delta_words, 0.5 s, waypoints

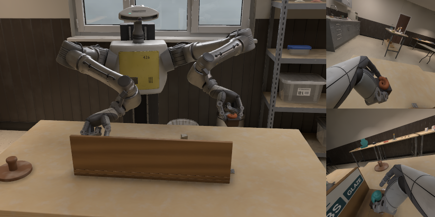R -254 522 1021, -7 65 -76, -99 1 10, 33, tips 13 16 134, 16 81 136, 7 49 68, -11 46 61. L 263 475 1135, 6 68 -74, -99 -4 -12, 25, tips 14 -20 134, 16 -75 135, 7 -49 68, -11 -47 60. Base. Camera 601, 0 36 93, 100 1 0

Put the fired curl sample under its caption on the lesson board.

R left 81 up 42 away 84 tipaway 1 ccw 2 open 13t499492500i500512500m500498512r500497509 L left 145 down 16 near 49 tipaway 3 cw 5 tipleft 4 close 15t500483497i502516496m500501501r500501500 B500500500
